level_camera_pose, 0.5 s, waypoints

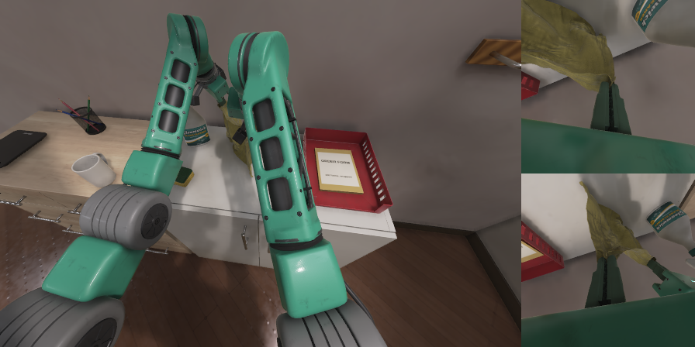R -29 309 421, -12 83 54, -99 -17 4, 2. L -134 331 575, 10 88 47, -71 -27 65, 2. Base. Head 23 52. Camera 661, 0 79 62, 100 0 0
R493577355488583554401483504002 L466583394510588547429473565002 B500500500 E500500

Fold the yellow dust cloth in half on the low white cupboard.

R503587363487584553402482503000 L476591401514583554429471564004
